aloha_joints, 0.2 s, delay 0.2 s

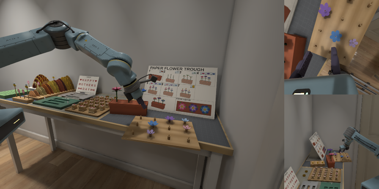R joints -27 64 -62 91 -74 -56 -52, 721 -67 893, 50 -1 -87, -1 -100 0, 54. Torso joints 507. Camera 538 -556 1084, 33 91 -26, 94 -34 2
[-0.478, 1.112, -1.075, 1.581, -1.287, -0.978, -0.904, 0.75, 0.507]

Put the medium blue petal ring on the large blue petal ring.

[-0.358, 1.221, -1.045, 1.413, -1.295, -1.005, -0.829, 0.75, 0.507]
